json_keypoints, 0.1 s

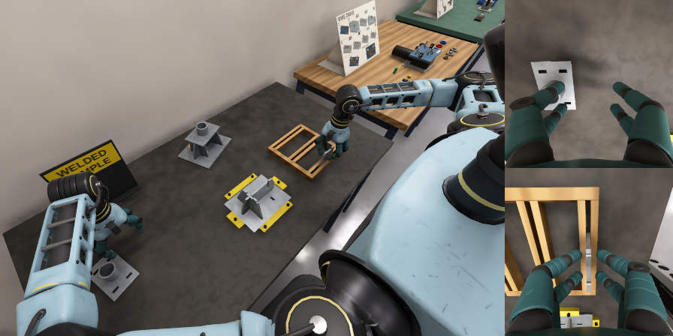R 375 -306 68, -1 0 -100, -100 -8 1, 19, tips 19 -17 131, 19 18 131, -19 18 131, -19 -17 131. L 528 383 76, 0 0 -100, 25 -97 0, 66, tips 19 41 131, 19 -41 131, -19 -41 131, -19 41 131. Base. Camera 113 303 687, 47 -43 -77, -65 -76 2
{"right": {"points": [375.5, -306.7, 187.8, 394.1, -304.8, 67.7, 355.4, -307.8, 67.9], "thumb": [18.6, -17.1, 130.9], "index": [18.6, 17.9, 130.6], "middle": [-18.6, 17.6, 131.0], "ring": [-18.6, -17.5, 131.1]}, "left": {"points": [527.5, 382.9, 196.4, 538.9, 341.1, 76.4, 517.2, 424.4, 76.3], "thumb": [18.6, 40.9, 131.2], "index": [18.6, -41.3, 131.0], "middle": [-18.6, -41.3, 131.0], "ring": [-18.6, 41.3, 131.0]}, "base": [0.0, 0.0, 0.000]}

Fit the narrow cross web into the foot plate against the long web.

{"right": {"points": [374.2, -306.5, 181.8, 393.8, -304.7, 61.8, 354.8, -307.8, 61.8], "thumb": [18.6, -17.3, 130.9], "index": [18.6, 18.0, 130.6], "middle": [-18.6, 18.2, 131.0], "ring": [-18.6, -18.1, 131.1]}, "left": {"points": [527.3, 383.0, 196.5, 538.6, 341.1, 76.6, 516.9, 424.3, 76.4], "thumb": [18.6, 40.5, 131.2], "index": [18.6, -41.2, 130.5], "middle": [-18.6, -41.2, 130.5], "ring": [-18.6, 41.2, 130.5]}, "base": [-0.1, -0.1, 0.000]}
